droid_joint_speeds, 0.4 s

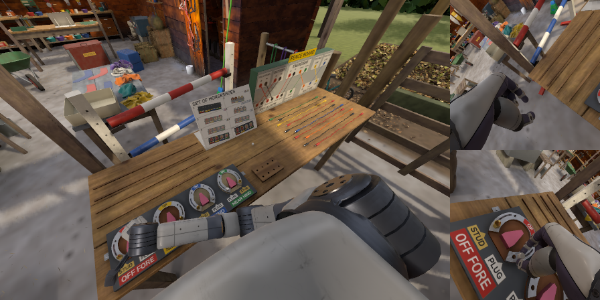R joints 20 0 -65 97 -5 -77 39, 395 149 921, 0 -1 -100, 87 49 -1, 3, tips 15 35 125, 16 60 125, 6 45 63, -10 42 56, -22 42 51. L joints 64 81 -56 106 86 -62 4, 530 399 1197, 0 0 -100, -94 35 0, 10, tips 15 -29 125, 15 -65 125, 7 -43 74, -10 -40 66, -21 -39 59. Torso joints 864. Base. Camera 116 -43 1574, 55 -37 -75, -55 -83 0

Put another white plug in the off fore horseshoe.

[0.00, -0.01, -0.01, -0.03, 0.00, 0.03, 0.00, 1.00, 0.003, 0.000, 0.000, 0.000, 0.000, 0.000, 0.000, 0.000, 0.000, 0.000, 0.000, 0.000, 0.000, 0.000, 0.000, 0.00, 0.00, 0.00, 0.00, 0.00, 0.00, 0.00, 0.90, 0.000, 0.000, 0.000, 0.000, 0.000, 0.000, 0.000, 0.000, 0.000, 0.000, 0.000, 0.000, 0.000, 0.000, 0.000, 0.000, 0.000, 0.000, 0.000]
